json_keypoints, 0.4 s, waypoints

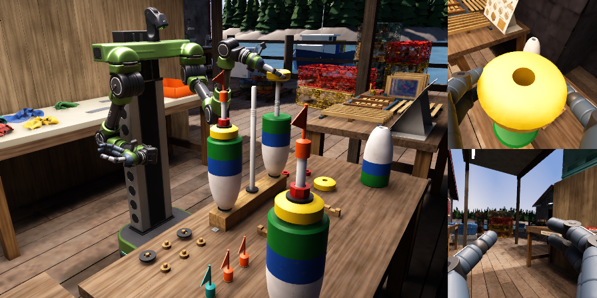R 173 -443 231, -39 -84 38, -87 47 13, 63, tips 0 -41 146, 12 39 146, -12 40 147. L 687 99 533, 53 69 -49, 79 -61 0, 90, tips 0 54 145, 12 -53 147, -12 -54 146. Base. Camera 1426 -1178 726, -59 73 -34, 78 63 -1
{"right": {"points": [220.2, -342.2, 184.6, 209.4, -462.1, 225.2, 136.7, -423.0, 235.9], "thumb": [0.0, -40.9, 145.8], "index": [11.5, 38.7, 146.3], "middle": [-11.5, 40.0, 147.1]}, "left": {"points": [623.4, 16.4, 591.5, 730.7, 65.8, 532.7, 643.6, 132.6, 532.4], "thumb": [0.0, 53.7, 145.3], "index": [11.5, -52.8, 146.5], "middle": [-11.5, -53.6, 146.3]}, "base": [0.0, 0.0, 0.000]}

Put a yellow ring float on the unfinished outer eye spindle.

{"right": {"points": [220.0, -342.3, 184.5, 209.0, -462.1, 225.3, 136.5, -423.1, 235.9], "thumb": [0.0, -41.3, 145.8], "index": [11.5, 38.2, 146.1], "middle": [-11.5, 39.7, 147.1]}, "left": {"points": [623.3, 15.6, 500.0, 724.3, 69.6, 440.5, 648.7, 127.5, 441.0], "thumb": [0.0, 35.8, 145.2], "index": [11.5, -37.0, 146.6], "middle": [-11.5, -37.7, 146.4]}}
